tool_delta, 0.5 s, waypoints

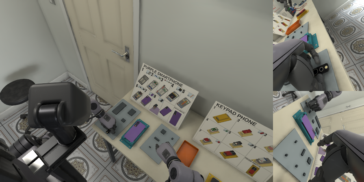R 163 879 320, 35 82 46, -72 -8 69, 72, tips 15 -13 123, 26 105 125, 5 44 74, -11 40 66, -27 38 59. L -173 1008 505, 3 100 -3, -86 4 50, 12, tips 15 -27 108, 23 -66 109, 5 -44 74, -11 -40 66, -27 -38 60. Base. Camera 1021, 0 76 64, 100 -1 0

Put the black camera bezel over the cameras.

R500500499500500500499t501501500i500500500m500500500r500500500l500500500 L500500500500500500491t500494500i500507500m500500500r500500500l500500500 B500501500
